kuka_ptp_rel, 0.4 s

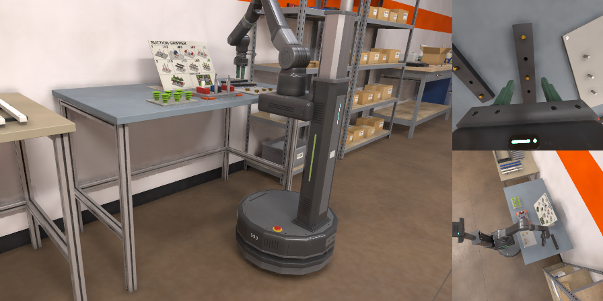R joints 13 49 79 0 52 -80, 580 -183 909, 0 0 -100, -92 38 0, 58. Torso joints 490. Base. Camera -880 1415 1153, 66 -68 -33, -70 -71 5

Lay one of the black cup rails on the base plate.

PTP_REL {A1 0.08, A2 0.45, A3 -0.22, A4 0.13, A5 -0.03, A6 -0.13}
